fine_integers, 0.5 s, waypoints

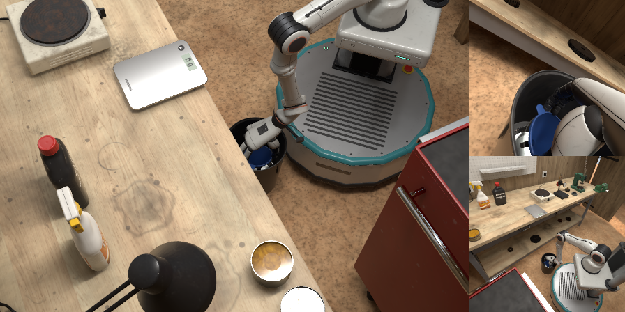R 373 -281 196, 5 4 -100, 58 -82 0, 94, tips 22 9 177, 33 121 179, 9 128 178, -14 60 80, -31 60 72. Camera 1459 8 2148, -47 -17 -86, -33 94 -1
37255,-28063,19641,-29763,-9426,-962,9441,2218,890,17717,3340,12130,17856,918,12792,17830,-1417,5995,7965,-3122,5960,7222

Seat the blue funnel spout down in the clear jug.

37240,-28010,19496,-30066,-9503,34,7942,2119,1991,17717,3345,12147,17856,911,11794,17758,-1417,6095,7865,-3068,5958,7220
